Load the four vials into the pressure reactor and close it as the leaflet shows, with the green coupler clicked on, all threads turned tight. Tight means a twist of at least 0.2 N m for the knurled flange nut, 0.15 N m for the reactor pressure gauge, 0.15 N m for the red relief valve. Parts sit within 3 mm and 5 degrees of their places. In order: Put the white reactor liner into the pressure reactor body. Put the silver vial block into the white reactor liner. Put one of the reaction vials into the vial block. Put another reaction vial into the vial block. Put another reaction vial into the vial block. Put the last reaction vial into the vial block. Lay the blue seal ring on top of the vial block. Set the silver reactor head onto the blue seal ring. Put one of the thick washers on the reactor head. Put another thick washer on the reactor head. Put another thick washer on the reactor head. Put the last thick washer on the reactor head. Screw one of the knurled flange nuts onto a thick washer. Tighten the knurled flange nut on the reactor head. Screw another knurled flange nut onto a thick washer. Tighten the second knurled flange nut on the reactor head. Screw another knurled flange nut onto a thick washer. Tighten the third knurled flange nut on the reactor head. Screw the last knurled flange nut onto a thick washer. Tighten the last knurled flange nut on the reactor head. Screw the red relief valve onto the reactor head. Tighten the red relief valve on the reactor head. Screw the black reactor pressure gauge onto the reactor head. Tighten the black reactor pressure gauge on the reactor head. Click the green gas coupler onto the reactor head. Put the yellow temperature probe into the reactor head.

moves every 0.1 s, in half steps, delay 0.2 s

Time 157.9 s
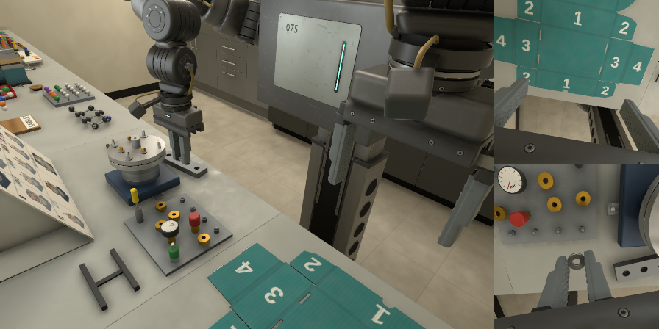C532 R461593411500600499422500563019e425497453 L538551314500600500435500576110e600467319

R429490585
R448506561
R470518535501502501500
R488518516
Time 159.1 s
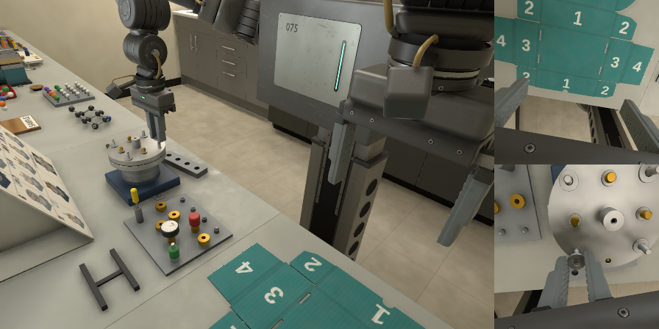C532 R446593429500600500423500564019e418499477 L538551314500600500435500576110e600467319

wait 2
R501506499
R501510499
R500512500
R500510500
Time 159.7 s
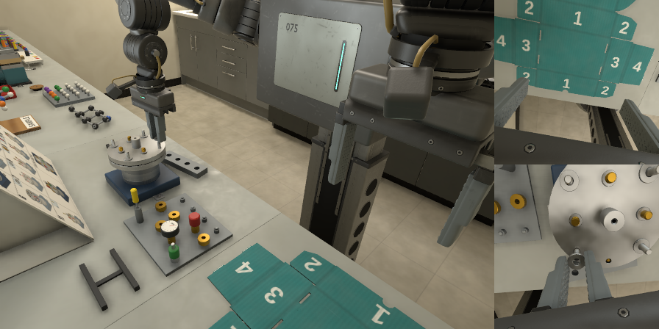C532 R446594429500600500423500564019e418499476 L538550314500600500435500576110e600467319

hold
R500504500
hold
hold
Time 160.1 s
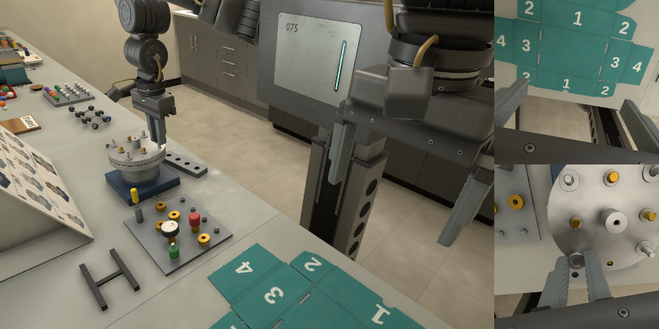C532 R446595429500600500423500564019e418500476 L538550314500600500435500576110e600467319

hold
R500508500
R500518500
R500520500
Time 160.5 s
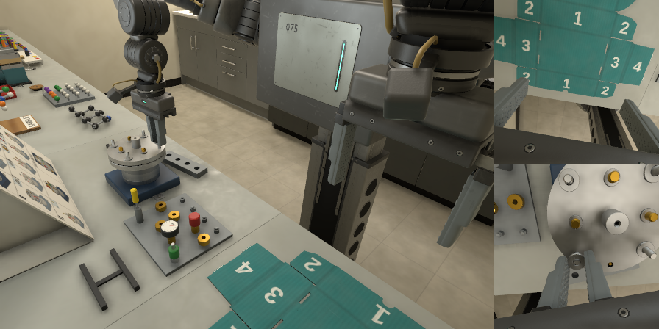C532 R446595429500600500423500564019e418501476 L538550314500600500435500576110e600467319

R500516500
hold
R500504500
hold
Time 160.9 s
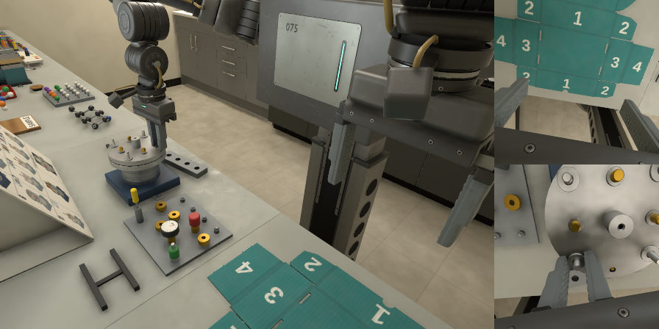C532 R446599429500600500423500564019e417504475 L538550314500600500435500576110e600467319

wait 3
R500500500500500500510
R500500500500500500509
hold
hold
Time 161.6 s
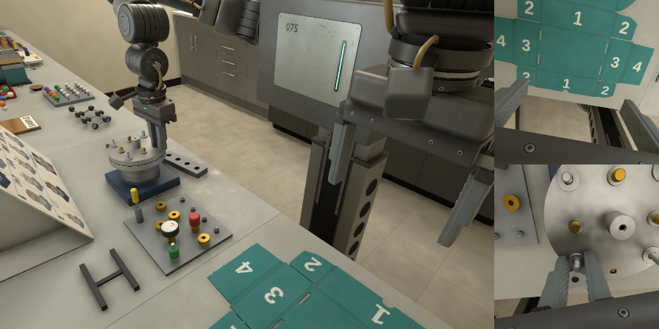C532 R446599429500600500423500564019e417504475 L538550314500600500435500576110e600467319

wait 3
R501486499500498500500
R501472496500496500500
R504454481500486500500e514458497
R507448466500474500507
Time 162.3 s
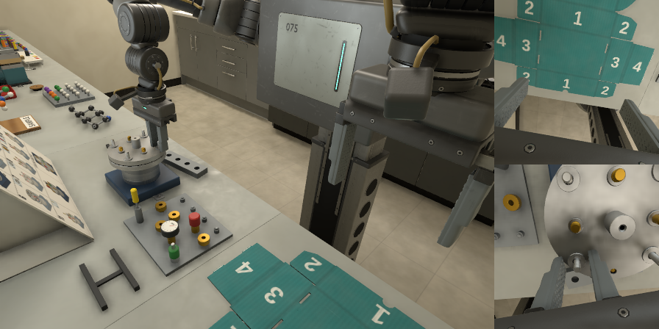C532 R446599429500600500423500564028e417503475 L538551314500600500435500576110e600467319

R512462437500454500500
R515490416500438500500
R515524405500432500500
R514546409500434500500
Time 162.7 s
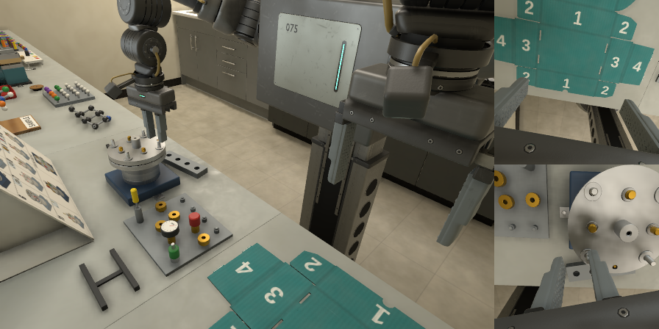C532 R448590420500600500410500544035e421496466 L538550315500600500435500576110e600467319

R512568426500446500500e514540417
R509582443497458500500
R507590463497472500500
R504590479499482501500
